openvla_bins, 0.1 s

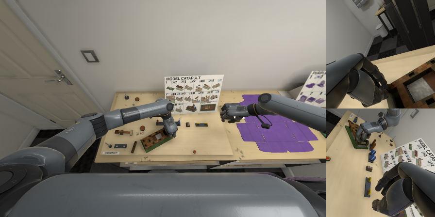R 390 73 664, 0 55 83, -91 -35 23, 19, tips 17 29 124, 25 64 125, 6 65 125, -13 40 67. L 42 170 731, 3 60 80, -56 -65 52, 7, tips 17 -34 124, 24 -57 125, 6 -58 125, -14 -43 56. Base. Head 0 56. Camera 774, 0 -56 -83

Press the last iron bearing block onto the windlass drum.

128 128 128 128 128 128 49 128 128 128 128 128 128 128 128 128 128 128 128 128 127 127 128 128 128 0 128 128 128 128 128 128 128 128 128 128 128 128 128 128 128 128 128
